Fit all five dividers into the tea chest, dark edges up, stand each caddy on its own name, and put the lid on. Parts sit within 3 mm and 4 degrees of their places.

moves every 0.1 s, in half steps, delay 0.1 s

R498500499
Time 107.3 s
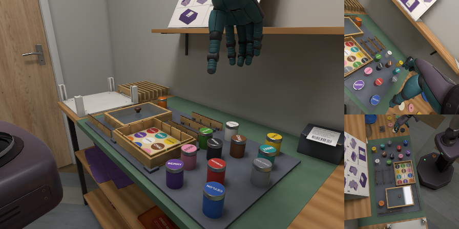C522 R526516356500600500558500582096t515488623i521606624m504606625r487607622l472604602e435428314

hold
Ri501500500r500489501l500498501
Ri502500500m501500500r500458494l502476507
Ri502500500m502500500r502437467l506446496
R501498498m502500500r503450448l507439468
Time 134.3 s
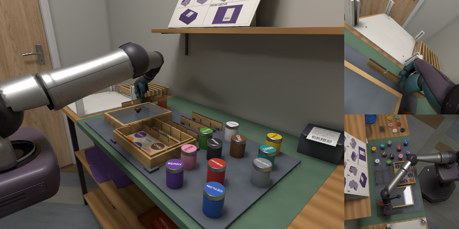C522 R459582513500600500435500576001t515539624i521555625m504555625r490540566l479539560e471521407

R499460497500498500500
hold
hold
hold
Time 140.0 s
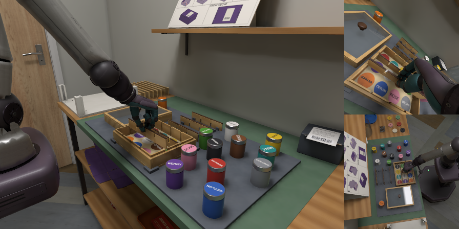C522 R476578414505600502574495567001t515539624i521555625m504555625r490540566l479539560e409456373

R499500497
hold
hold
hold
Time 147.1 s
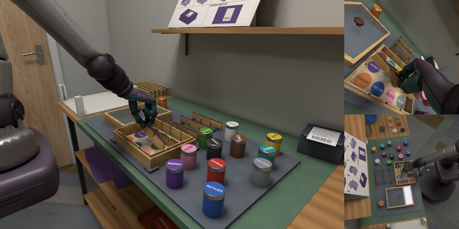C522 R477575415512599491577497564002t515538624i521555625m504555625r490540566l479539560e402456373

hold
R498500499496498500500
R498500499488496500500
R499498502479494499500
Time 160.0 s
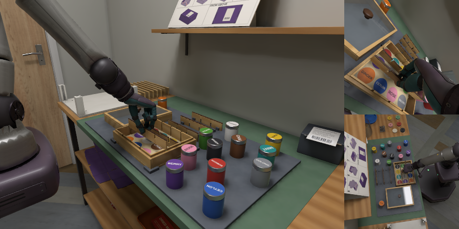C522 R476580415512598484572502569002t514538625i521555625m504554625r490540566l479539560e403458380

R502504497
R502504497
R501506498
R501508498
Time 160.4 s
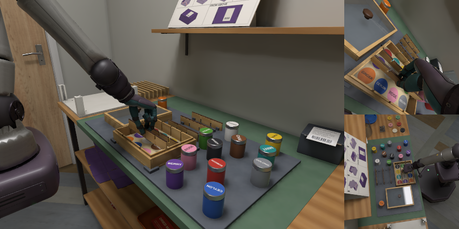C522 R476580415511598485572502569002t514538625i521555625m504554625r490540566l479539560e403458381

R499512497
R499514497
R500514496t500502498m501500500
R502514497t500503496
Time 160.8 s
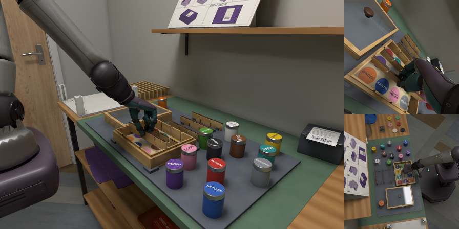C522 R476582415511598485572502569002t515538625i521555625m504554625r490540566l479539560e402460385

R502514497t500503495
R499514497t500506495
R499514497t500507497
R499514497t500508500
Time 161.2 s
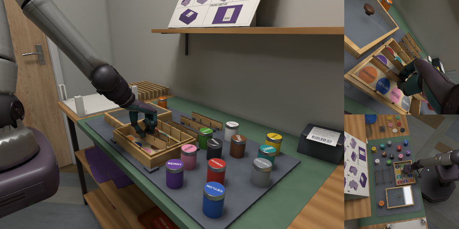C522 R476585415511598485572502569002t515538622i521555625m505555625r490540566l479539560e400462391

R501514498
R501514498
R501512498
hold
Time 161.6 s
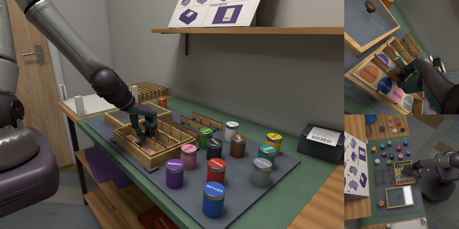C522 R476587415511598485572502569002t515539624i522556625m505555626r490540566l479539560e399465395

hold
hold
hold
hold
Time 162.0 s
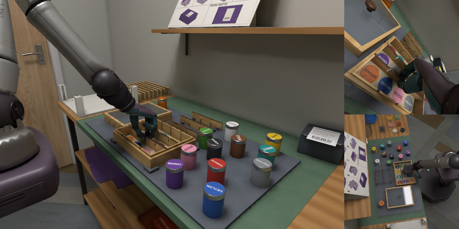C522 R476588415511598485572502569002t515539624i522556625m505555626r490540566l479539560e399466397

Rt500505498i500497499
Rt500502500i500499500m500499500
Rt500499500i500501500m500501500
R501496498t500497500i500503500m500504500
R505478503t500497500i500504500
R512460507502500501500i500502500
R526454518503500502500t500499500
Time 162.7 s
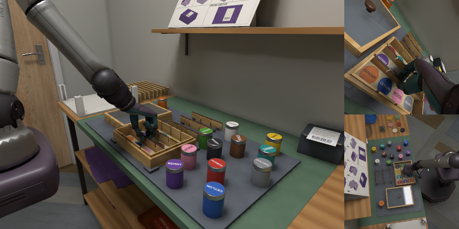C522 R476587415511598485572502569009t514535624i522559625m505559626r490540566l479539560e399466396

R538462526505502503500e571462424
R547470534506502506500e583474434
R551472539509502505500m500501500e566488461
R565474547510504506500t500499500i501501500m501501500e545506507
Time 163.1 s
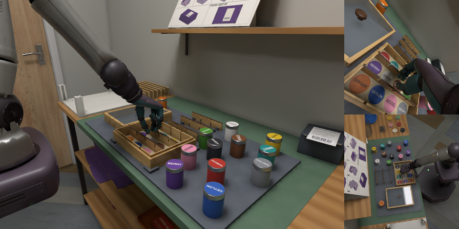C522 R482581419509599487573503569010t514534624i522559625m505559626r490540566l479539560e409459384

R594480569516508508500e540530560
R611492583518510513500i502501500e547552595
R619502590518508513500m501500500
R606512579514506511500t501500500
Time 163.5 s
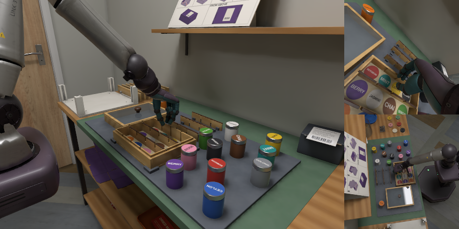C522 R496579431503600495575501566012t514533624i523560625m506560626r490540566l479539560e417462389

R576520559
R548522537
hold
R510506506
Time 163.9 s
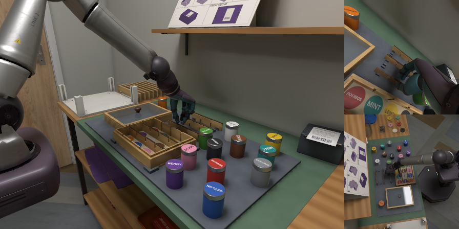C522 R508582440499600499577501564012t515533624i524560625m506560626r490540566l479539560e425471401

hold
hold
hold
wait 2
R500516493501500498500
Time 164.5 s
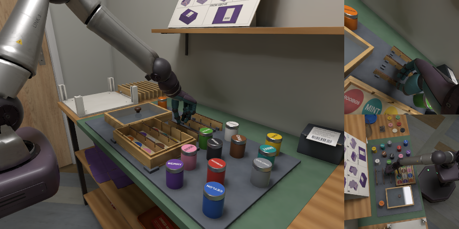C522 R509582441500600500577501564012t515533624i524560625m506560626r490540566l479539560e426472402

R502532489
R502544489
R501542494
R500528496
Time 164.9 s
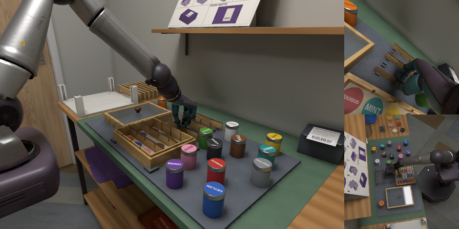C522 R509587440500600500577500564012t515533624i524560625m506560626r490540566l479539560e429473402

hold
hold
R499500497
hold
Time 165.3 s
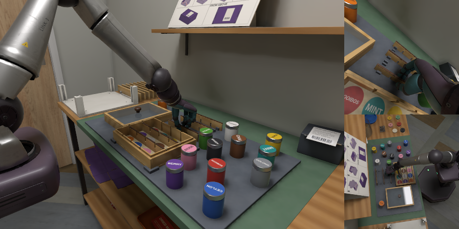C522 R509590440500600500577500564012t515533624i524560625m506560626r490540566l479539560e432474402

hold
hold
Rt500506500i497496500m498496500
hold
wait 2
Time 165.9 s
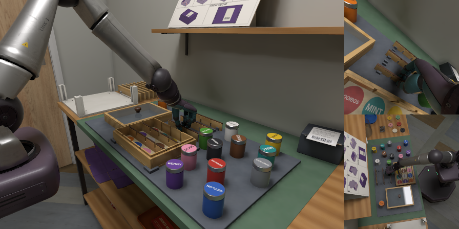C522 R509590440500600500577500564004t515538625i521557625m504557626r490540566l479539560e432474402

Rt500502499i500499500m500499499
Rt500503499i500498500m499498499
Rt500504499i500497500m499497498
Rt500505499i500496500m499496498
hold
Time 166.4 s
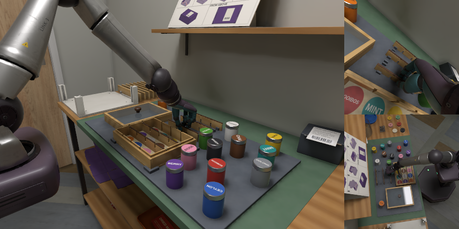C522 R509590440500600500577500564003t515539624i521556626m503556625r490540566l479539560e432474402

Rt499506498m501496499
Ri500498499m502497500
Rt499507498i500504500m503497500
Ri501508501
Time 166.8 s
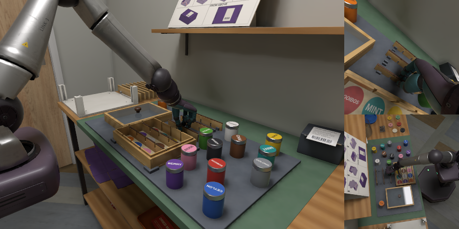C522 R509590440500600500577500564002t515539624i521556626m504555626r490540566l479539560e432474402

hold
R499490497t498499500i500496499m497499498
R499474497m497499497
R501452498t498498500
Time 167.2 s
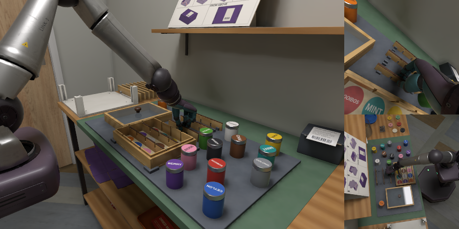C522 R509589440500600500576500564004t514539624i522559626m504557626r490540566l479539560e432474402

R501430498502502501500m499497496
R499424497t500502499i499499499m500497498
R499430497t501505498i499499499m501497501
R499448497t502507498m502497502
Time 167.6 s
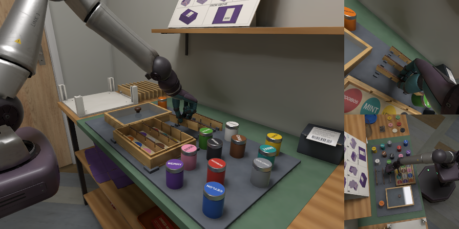C522 R509579440500600501577500564003t513537624i521556625m503554623r490540566l479539560e427471401

Rt502508498m502497502
Rt502509498i500498500m503499503
Rt502509498i500496500m502501502
Rt502509498i500495499m501501500
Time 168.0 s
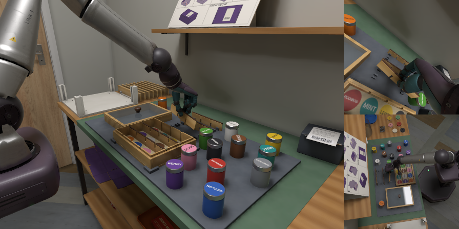C522 R509574440500600501577500564002t514540624i521558626m506556628r490540566l479539560e423470400

Rt502507498i500493498m498502498
hold
hold
R498478499t500498500i500499499m499496498
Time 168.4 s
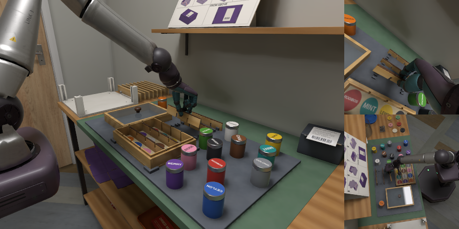C522 R509574440500600501577500564002t515541624i521556626m504559627r490540566l479539560e423470400

R498458508t500496500m499492496
R496444540500498496500t500496500m500490495
R495446577502498492500i499498498m500491496
R493462618503496488500t500502500m501496499
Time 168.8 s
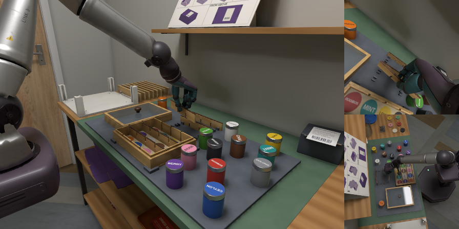C522 R509569443501600501577499564003t515536625i521556625m504551623r490540566l479539560e420469400

R490480642504494482500t501507499i499498499m501502502
R488492657505492480500e466558571
R486496663507492476500e468568572
R485498665507492476500e468578574
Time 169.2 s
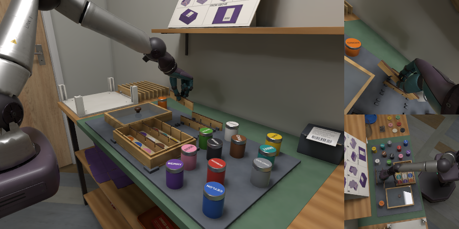C522 R508565466510599503574491566002t515537625i520556625m504553625r490540566l479539560e413476409

R486504663507492476500e467592576
R488526650506494478500e476600577
R489554629506496483500
R491584586505496489500
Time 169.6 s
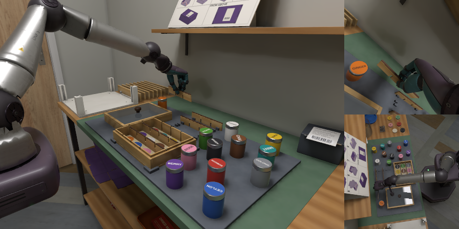C522 R507567492522597506570480569002t515538625i520556625m505553625r490540566l479539560e408489421

R496602545
R500594512
R501572498
R500542496
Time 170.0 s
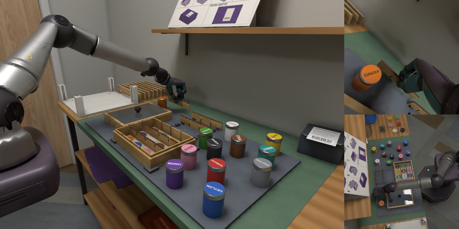C522 R506582500525596508568477569002t515538625i520556625m505553625r490540566l479539560e409501429

hold
R500506496
hold
hold
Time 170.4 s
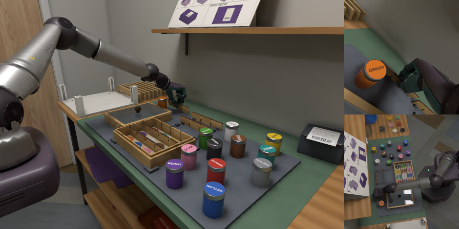C522 R506586500525596508568476569002t515538625i520556625m505553625r490540566l479539560e411503429

hold
R501500498498500503500
R503502499493498507500
R503506502487494513500
R503508502484492518500
R504506500483492520500
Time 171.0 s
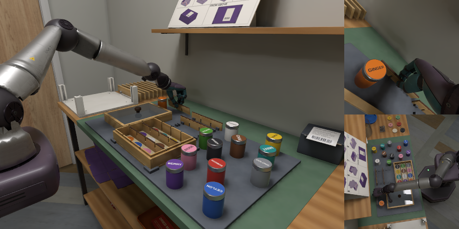C522 R506587500522597505568481571002t515538625i520556625m505553625r490540566l479539560e412505430

R504508500483492520500
R504510500487494513500
R504514500492496509500
hold
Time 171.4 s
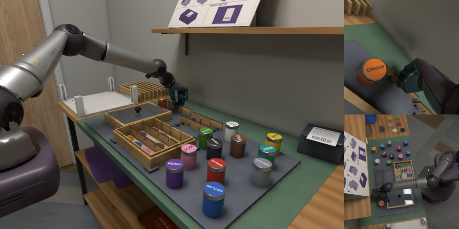C522 R507588501512599497566494575002t515538625i520556625m505553625r490540566l479539560e416508431

R501506498
Re507498497
hold
hold
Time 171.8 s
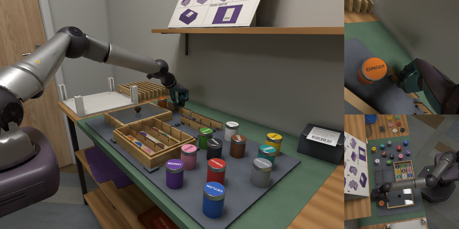C522 R507590501510599495566497575002t515538625i520556625m505554625r490540566l479539560e418510432

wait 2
Rt500501499i501500500m500501500
Rt501500500i500499500m500499500
Rt500498500i500502500m500502500
R499496497t500496500i499504500m500504500
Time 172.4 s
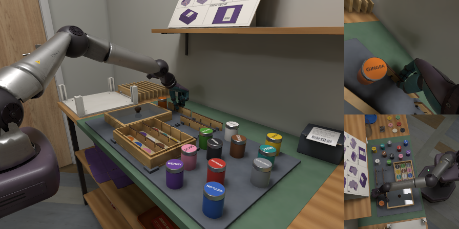C522 R507590501510599495566497575003t515537625i521556625m505554625r490540566l479539560e419509431

R499484497501504503500
R499468497504510505500t500497500i501502500m500504500
R502454497505518510500i502500500m501503500
R503450495508524514500i502500500
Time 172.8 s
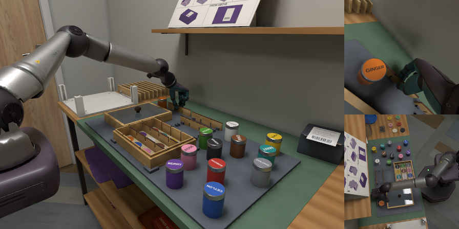C522 R507588501508600496567498574011t515533625i520560625m504558625r490540566l479539560e418509431

R503464495508522514500i502500501
R501480494505518510500
Ri501500500m501500500
Ri501500500
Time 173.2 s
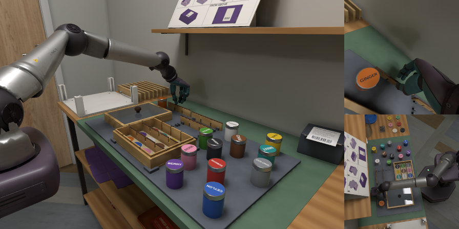C522 R507582500501600499575500566012t515533625i523560626m505560625r490540566l479539560e418508431

hold
hold
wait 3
R499516497502502501500
R499532497
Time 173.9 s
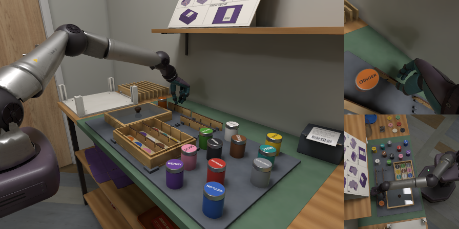C522 R507582500500600499577500564012t515533625i524560626m506560625r490540566l479539560e418508431

R499544497
R499542497503502499500
R500528496
R500514496
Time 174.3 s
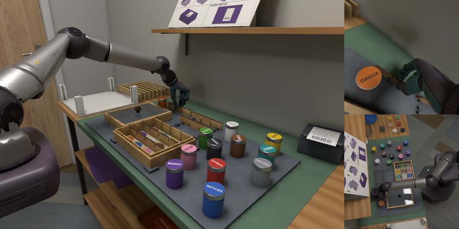C522 R507588500500600500577500563012t515533625i524560626m506560625r490540566l479539560e418511432

hold
hold
hold
hold
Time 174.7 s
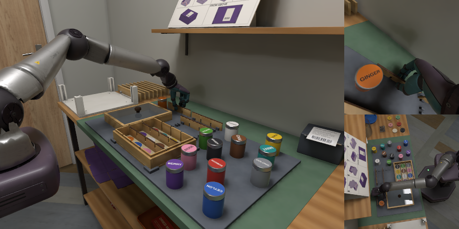C522 R507590500500600501578499563012t515533625i524560626m506560625r490540566l479539560e418511432

Rt500506500i497494500m498494501
hold
Rm498495500
hold
Rt500505499i500498499m499498498
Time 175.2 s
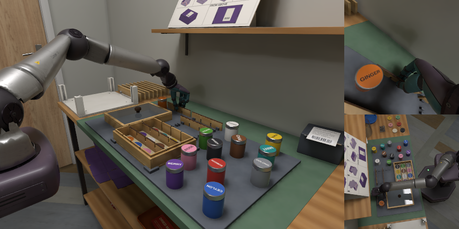C522 R507590500500600501578499563003t515537625i521555626m504555626r490540566l479539560e418512432

Rt500507498
Rt500508497i500498498m500497497
Rt500509496i500497498
Rt500509496i500495498m501496498
